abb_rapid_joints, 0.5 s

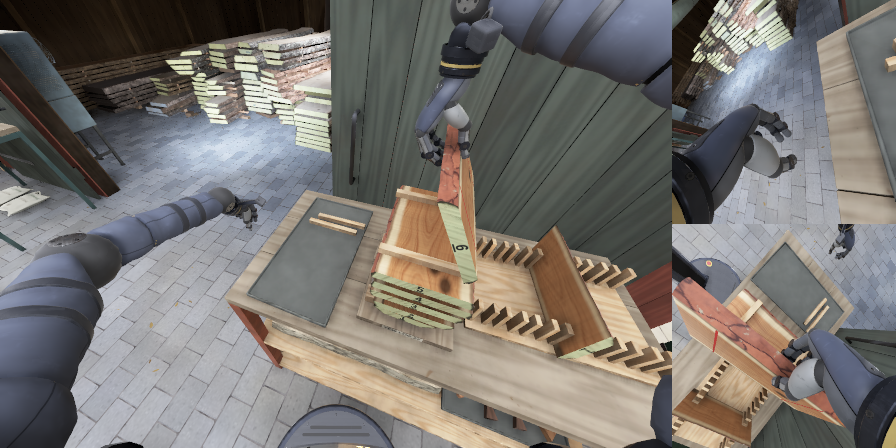R joints 124 31 -106 75 117 -101 -32, 530 -225 1283, -18 -59 -78, 21 76 -62, 18, tips 16 29 124, 21 62 125, 7 61 125, -13 59 122, -25 56 108. L joints 73 36 -94 55 63 -39 39, 725 315 908, 0 0 -100, -100 -8 0, 28, tips 15 -25 125, 24 -68 125, 6 -68 125, -10 -40 66, -21 -39 60. Torso joints 785. Base. Head 0 45. Camera 133 -1 1499, 71 0 -71, 0 -100 0
T_ROB_R: MoveAbsJ [123.6,31.4,-106.4,74.8,116.6,-100.8,-32.3], vmax, fine, tool0;
T_ROB_R: g_MoveTo 17.5;
T_ROB_R: Set_thumb [15.5,28.6,124.3];
T_ROB_R: Set_index [21.1,61.6,125.0];
T_ROB_R: Set_middle [6.9,60.7,125.4];
T_ROB_R: Set_ring [-12.6,58.6,121.8];
T_ROB_R: Set_little [-25.4,56.1,108.2];
T_ROB_L: MoveAbsJ [73.5,36.1,-93.9,55.2,63.1,-39.2,38.8], vmax, fine, tool0;
T_ROB_L: g_MoveTo 28.1;
T_ROB_L: Set_thumb [14.6,-25.0,124.5];
T_ROB_L: Set_index [23.6,-68.4,125.4];
T_ROB_L: Set_middle [6.0,-68.0,125.2];
T_ROB_L: Set_ring [-10.0,-40.5,66.2];
T_ROB_L: Set_little [-21.0,-39.3,59.8];
Set_torso [784.7];
Set_base [0.0,0.0,0.0];
Set_head [0.1,45.1];

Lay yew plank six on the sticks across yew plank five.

T_ROB_R: MoveAbsJ [118.2,18.9,-112.1,69.9,112.2,-104.3,-30.8], vmax, fine, tool0;
T_ROB_R: g_MoveTo 2.4;
T_ROB_R: Set_thumb [16.1,77.5,95.7];
T_ROB_R: Set_index [19.4,32.2,110.3];
T_ROB_R: Set_middle [5.2,43.1,116.9];
T_ROB_R: Set_ring [-11.9,51.7,118.8];
T_ROB_R: Set_little [-25.5,57.0,108.2];
T_ROB_L: MoveAbsJ [73.5,36.4,-93.9,55.7,62.8,-39.3,39.2], vmax, fine, tool0;
T_ROB_L: g_MoveTo 28.3;
T_ROB_L: Set_thumb [14.8,-25.7,124.5];
T_ROB_L: Set_index [23.6,-68.4,125.3];
T_ROB_L: Set_ring [-10.1,-40.4,65.9];
T_ROB_L: Set_little [-20.7,-39.3,59.9];
